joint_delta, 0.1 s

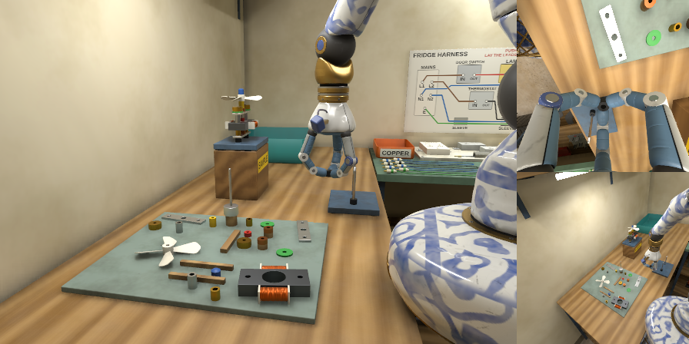R joints 18 15 -14 128 7 37 -2, 360 -174 100, 1 1 -100, 82 -57 0, 10, tips 0 -13 132, 12 7 132, -11 6 132. Torso joints 491. Base. Camera 211 558 290, 37 -90 -24, -92 -38 -1

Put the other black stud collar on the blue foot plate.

R571524472426506552433490t500505497i492495494m508496494
